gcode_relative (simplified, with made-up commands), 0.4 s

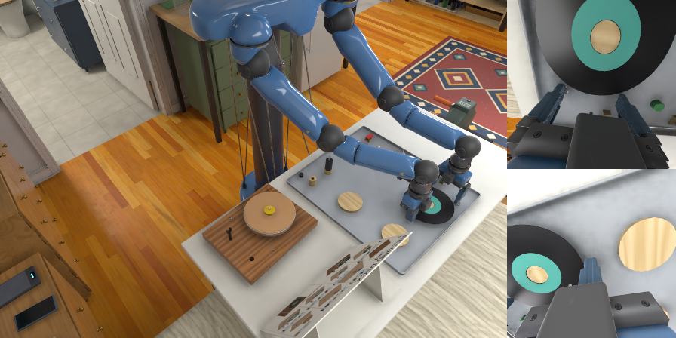R 686 -39 25, 5 0 -100, -9 -100 0, 0. L 705 152 26, 0 0 -100, -100 9 0, 94. Base. Camera 945 -890 1109, -55 40 -73, 64 76 -6

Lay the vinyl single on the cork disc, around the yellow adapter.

T1 G91 G1 X0.9 Y7.3 Z-0.1
T2 G91 G1 X-0.4 Y-7.5 Z-0.2
